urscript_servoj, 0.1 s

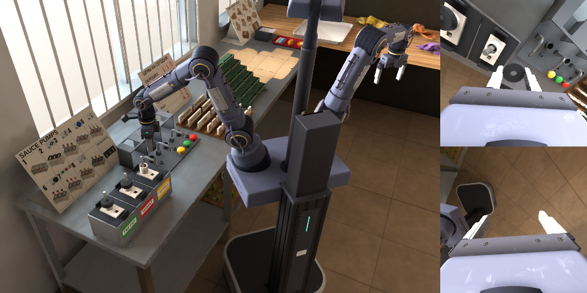R joints 42 -6 -20 87 -11 80 -62, 182 -567 377, 0 0 -100, 0 -100 0, 110. L joints 65 4 4 106 -12 53 19, 213 540 227, 1 0 -100, 96 -27 1, 45. Torso joints 579. Base. Camera -1102 655 1232, 75 -24 -62, -30 -95 0
servoj([0.7294, -0.0966, -0.3475, 1.5256, -0.1983, 1.3992, -1.0769]) # right
rq_move(0) # right
servoj([1.1414, 0.0708, 0.0732, 1.8550, -0.2061, 0.9169, 0.3294]) # left
rq_move(151) # left
set_torso([0.579])
set_base([0.000, 0.000, 0.0000])

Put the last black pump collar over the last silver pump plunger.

servoj([1.1763, 0.0610, 0.0309, 1.7996, -0.1663, 0.9664, 0.3906]) # left
rq_move(181) # left
set_base([0.000, 0.000, -0.0001])
